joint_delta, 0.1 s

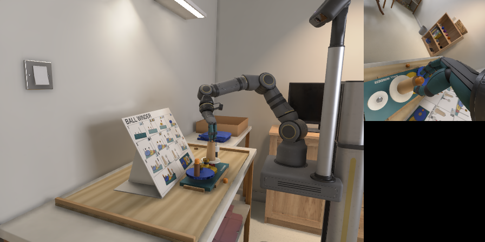R joints 22 30 61 90 11 71 -89, 378 261 164, 0 1 -100, -51 86 0, 31, tips 13 17 104, 20 61 105, 5 61 105. Torso joints 439. Base. Camera 68 1223 391, 42 -90 -15, -91 -42 1

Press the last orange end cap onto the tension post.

R499493504484504518509499t500501500i500500500m500500500
